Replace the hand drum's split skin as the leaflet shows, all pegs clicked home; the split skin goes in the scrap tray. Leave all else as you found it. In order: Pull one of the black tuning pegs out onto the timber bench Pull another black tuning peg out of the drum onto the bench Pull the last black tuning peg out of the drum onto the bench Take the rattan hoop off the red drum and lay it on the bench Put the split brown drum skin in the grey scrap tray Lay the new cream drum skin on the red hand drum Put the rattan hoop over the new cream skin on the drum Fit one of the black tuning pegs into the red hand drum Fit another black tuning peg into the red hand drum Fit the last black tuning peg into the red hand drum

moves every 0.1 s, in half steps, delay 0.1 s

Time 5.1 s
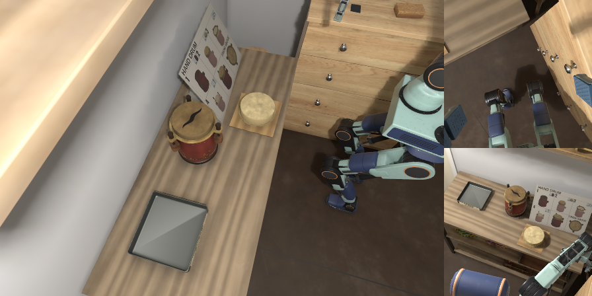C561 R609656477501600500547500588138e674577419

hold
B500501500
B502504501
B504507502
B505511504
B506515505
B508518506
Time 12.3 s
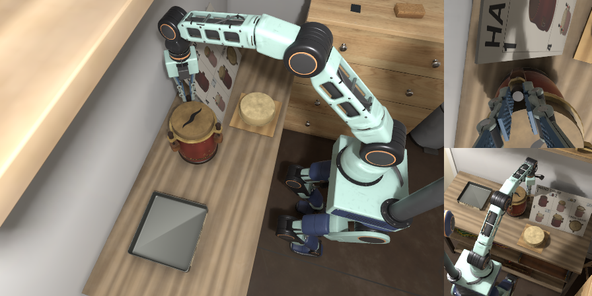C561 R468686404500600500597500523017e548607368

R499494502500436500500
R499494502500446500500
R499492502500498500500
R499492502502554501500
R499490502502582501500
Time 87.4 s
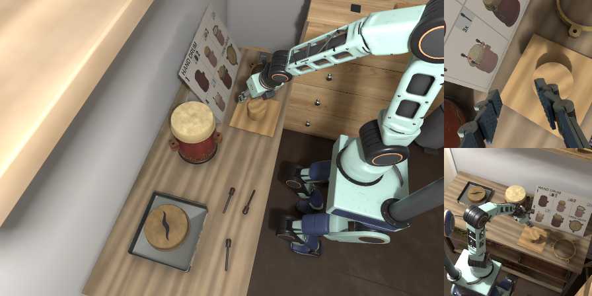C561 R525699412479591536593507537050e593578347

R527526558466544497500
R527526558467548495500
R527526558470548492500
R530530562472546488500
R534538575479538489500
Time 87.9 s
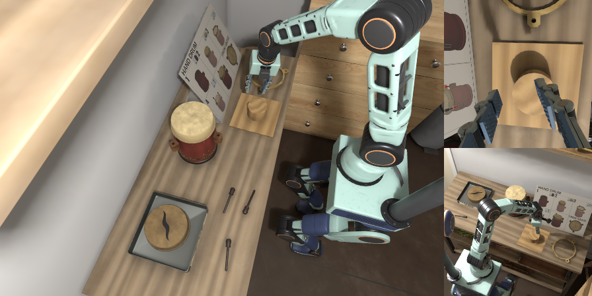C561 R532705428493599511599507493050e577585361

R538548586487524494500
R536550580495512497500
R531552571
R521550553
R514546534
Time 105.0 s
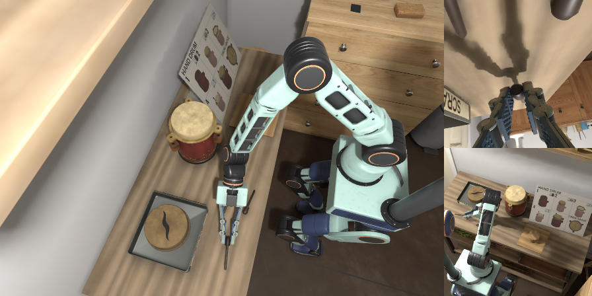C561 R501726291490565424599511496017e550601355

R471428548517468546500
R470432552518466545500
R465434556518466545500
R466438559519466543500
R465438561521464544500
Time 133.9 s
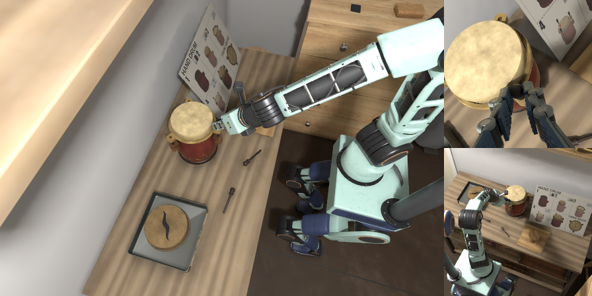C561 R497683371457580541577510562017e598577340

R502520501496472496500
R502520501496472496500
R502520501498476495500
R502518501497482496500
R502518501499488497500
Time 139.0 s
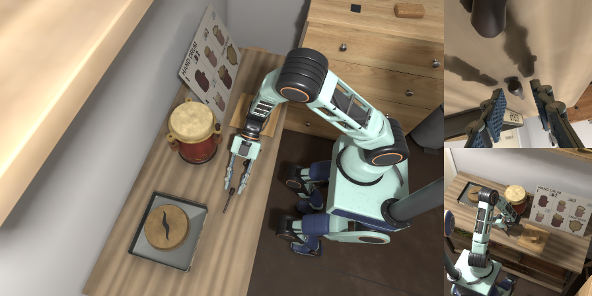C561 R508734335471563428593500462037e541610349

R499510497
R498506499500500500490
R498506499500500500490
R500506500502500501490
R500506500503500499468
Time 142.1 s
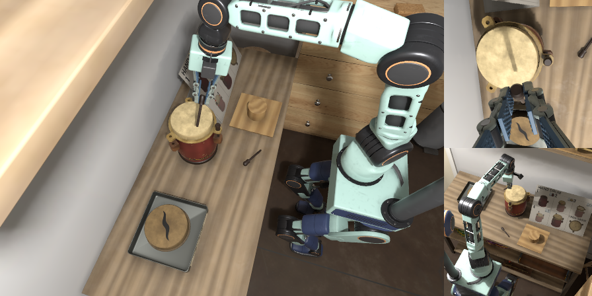C561 R482648378482598509598518500017e573585335

R440514593546488489500
R447546583546488489500
R464566558540488491500
R480576532534490490500
R492572516527492491500
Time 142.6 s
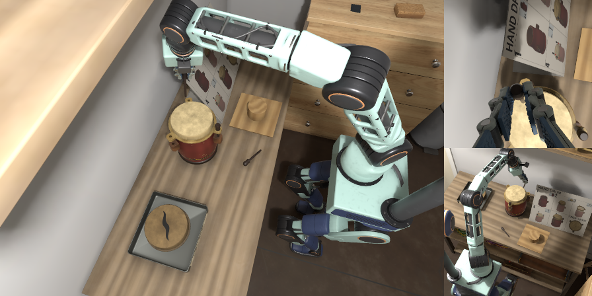C561 R470654398488590542599507513017e558593331

R496560507521494493500
R501536503
R501512498504498497500
hold
hold
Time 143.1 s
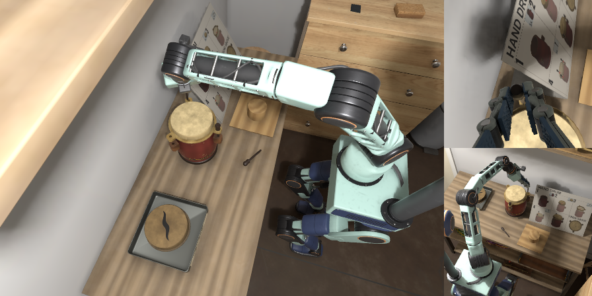C561 R468666400490582556598499519017e555597324

hold
hold
R500502500
R500504500
hold
hold
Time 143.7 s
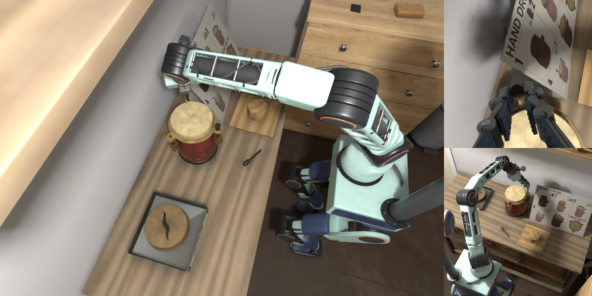C561 R468666400490582556598499519017e555597324

hold
R501502503503500499500
R500506504504500497500
R499508502504500497500
R499510502
R502510501
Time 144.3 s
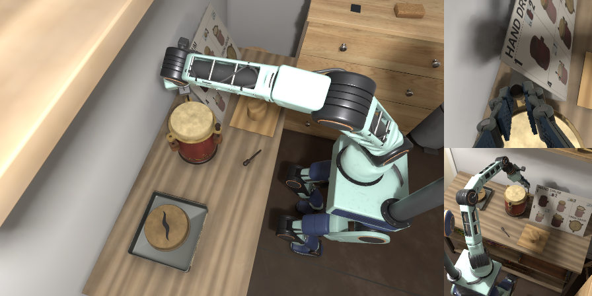C561 R468668400491581558598497519017e554599324

R502512501
R500510500
R498510499
R500512500
R500512500
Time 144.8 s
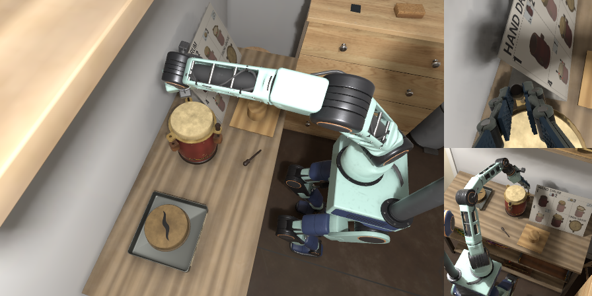C561 R468670400491581558598497519017e553599323

R500512500
R500512500
R500512500
R500510500
R500510500
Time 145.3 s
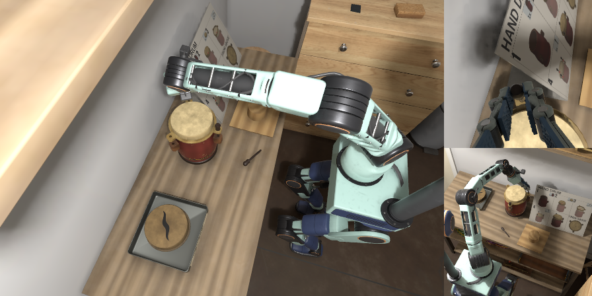C561 R468674401491581558598497519017e552600323

R500512500
R500512500
R500512500
R500512500
R500512500
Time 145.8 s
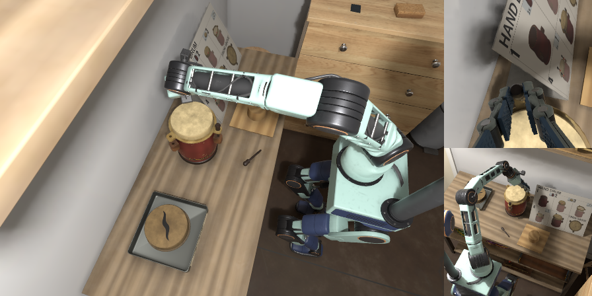C561 R469677401491581558598497519017e552601322

R500514500
R500516500
R500514500
R500514500
R500518500
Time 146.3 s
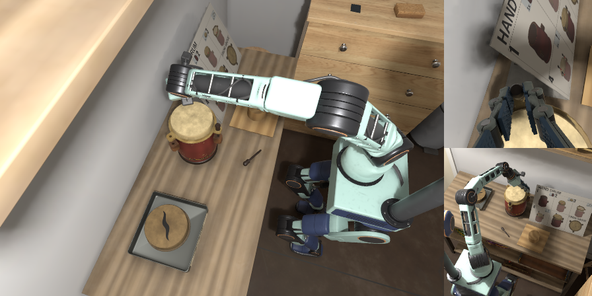C561 R469679401491581558598498519017e551601322

R500522500
R500526500
R500524500
R499522502493500496500
R499520502485500495500
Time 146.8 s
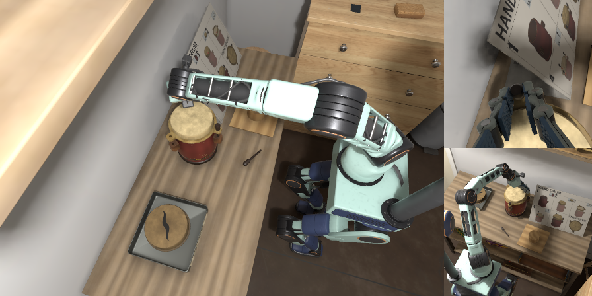C561 R468682401491581558598498519017e551602322

R501518503472500493500
R501514503463500493500
R500514504459500493500
R501514503459500493500
R501514503463500493500
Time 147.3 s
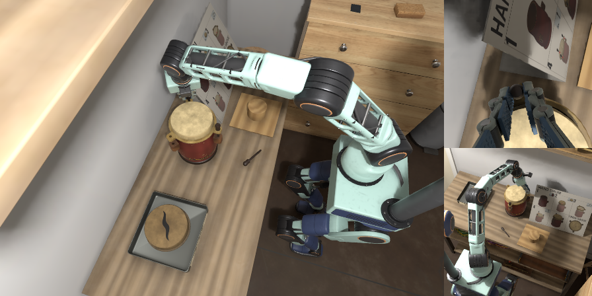C561 R468683402496594535598498519017e548602335

R500516500472500493500
R500518500480500495500
R501520498
R501520498
R502520496
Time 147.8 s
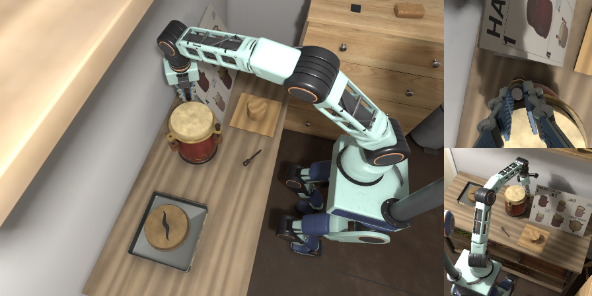C561 R468685402499598518598498519017e545605346

R501522498
R501522498
R501520498
R501520498
R501522498
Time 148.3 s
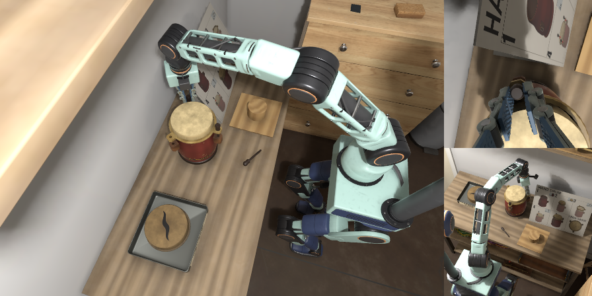C561 R468687402498598518598498519017e544605346

R501526498
R501528498
R498502499498500499500
hold
hold
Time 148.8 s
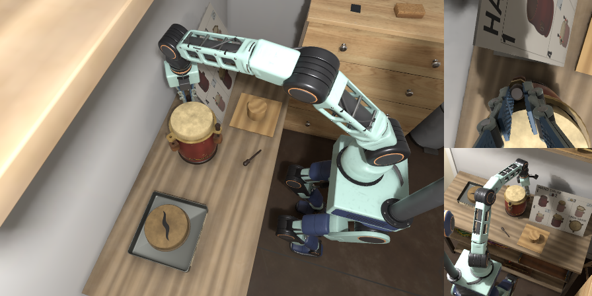C561 R468687402499598518598498519017e545605346

hold
hold
hold
R501502498498498499518
hold
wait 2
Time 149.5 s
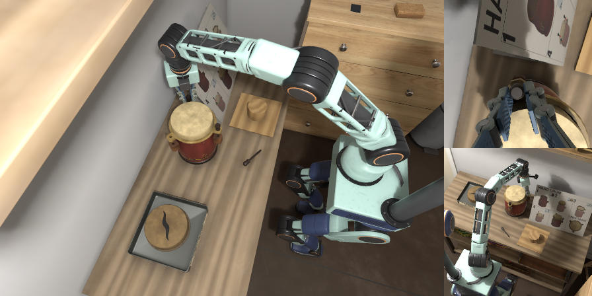C561 R468687402499598517598498520024e544605346

R500500500
hold
R500492500
R501470498
R504448491502494496505
R514432480504478487500
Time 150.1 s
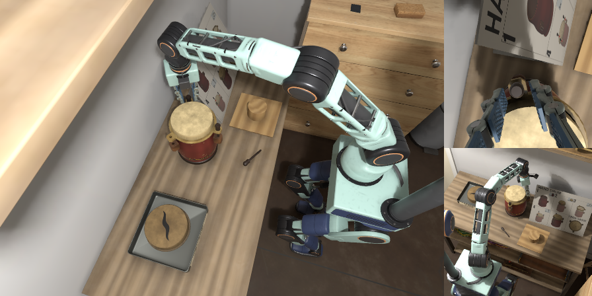C561 R468683402499598517598497520035e546604346

R525428468508464479500
R538430454508454475497
R552436441507450472500
R562446433506450470500
R569462429504452469500
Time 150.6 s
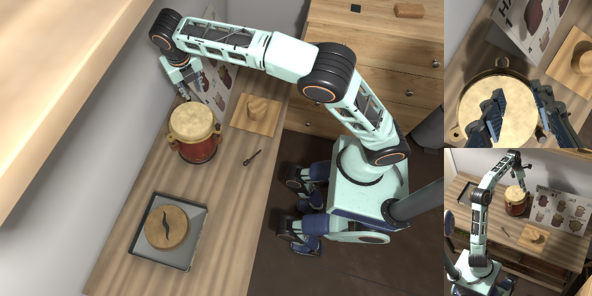C561 R476666392509597524584479551037e551598341

R570480426502452465500
R572498426500452464500
R570518430499454466500
R569538434497456465500
R563558440496456462500
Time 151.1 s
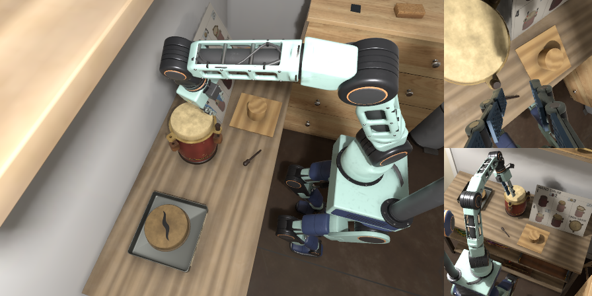C561 R495662373524591534544459580037e565589332

R554576451495456462500
R546586461493456461500
R540592469493458461500
R535598475490458462500
R527600482488460461500e452538476
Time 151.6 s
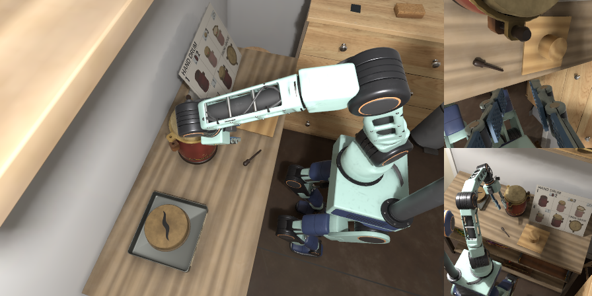C561 R510685359540581544487458590037e561592325

R521600488486462460500
R518600491486464462500
R516594495485466463500
R513586497486470466500
R507570499489476472500
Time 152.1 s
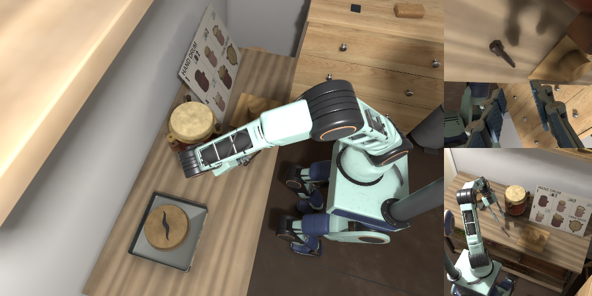C561 R515709357551570550448479583037e548604321

R504558500491482478500
R505552503490484479500
R504542502490486484500
R502522501496492491500
R500506500
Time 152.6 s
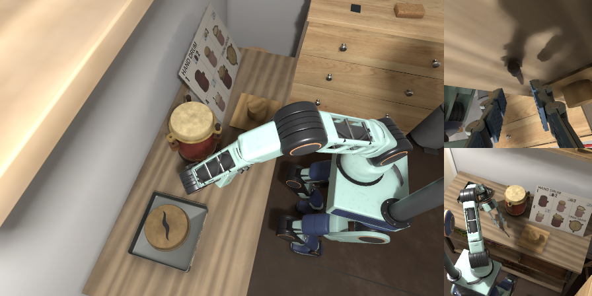C561 R517725357557563553432500573037e538617321

hold
hold
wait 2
R500498500
hold
hold
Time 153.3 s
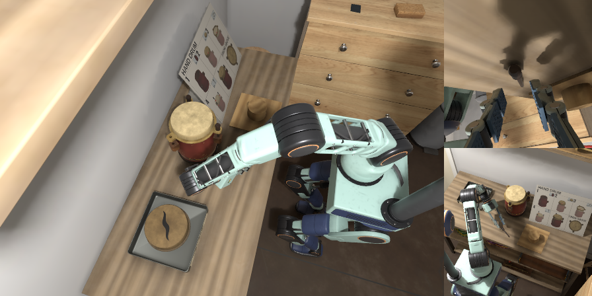C561 R517726357557563553431501572037e537618321

R498500499
hold
hold
R504514502
R509530504
R511536505501500503500
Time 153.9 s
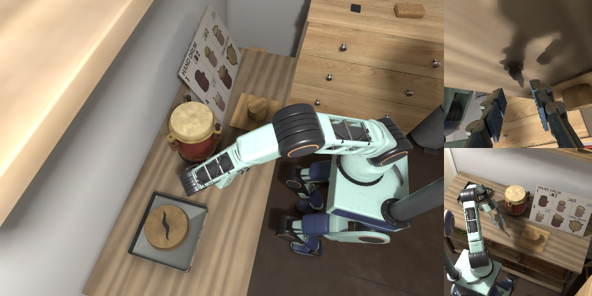C561 R517728357557563553431501572037e536619321

R509532504
R507524504
R506518505
R504512504
hold
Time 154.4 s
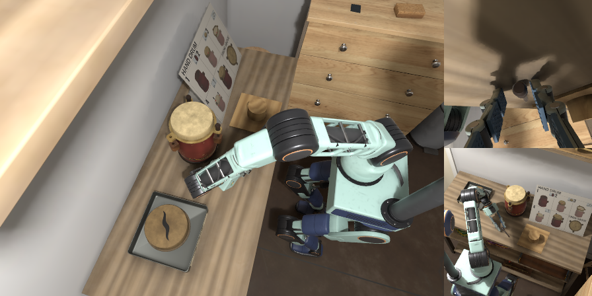C561 R519734358556563554431500572037e535621320

R500504500500500500490
R502504501500500500490
R502504501500500500490
R499504502500500500471
hold
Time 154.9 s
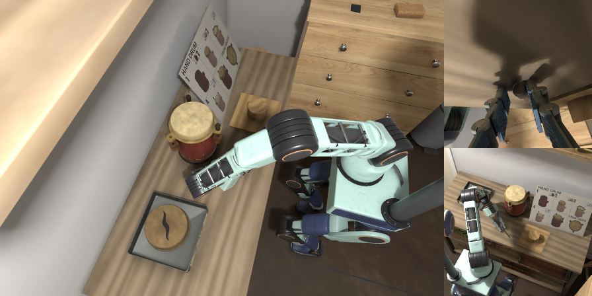C561 R520734358556563554431500572027e535622320

hold
hold
hold
hold
hold
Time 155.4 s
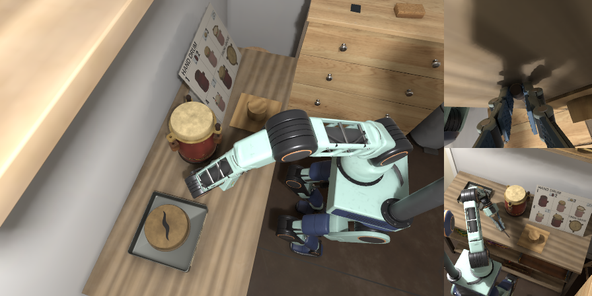C561 R519734359556562554431500572017e535622320

R500488500
R500466500495500502500
R498428499479496507500
R494396499461492512500
R491380500453490514500
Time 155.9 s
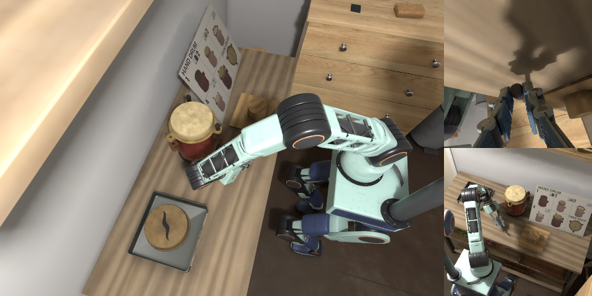C561 R519720358551573545428507569017e545606327

R487380503451490514500
R481382502453490514500
R476380504454488517500
R471384504454486520500
R464386505454486520500
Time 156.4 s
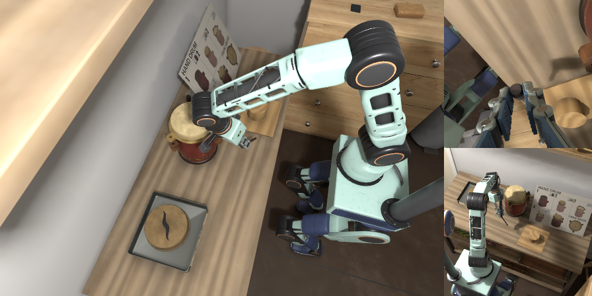C561 R514691359535592516420521555017e566588341

R455390505454486522500
R447392507455486522500
R437398509456486525500
R428406511458484526500
R416418512459484529500e458526539
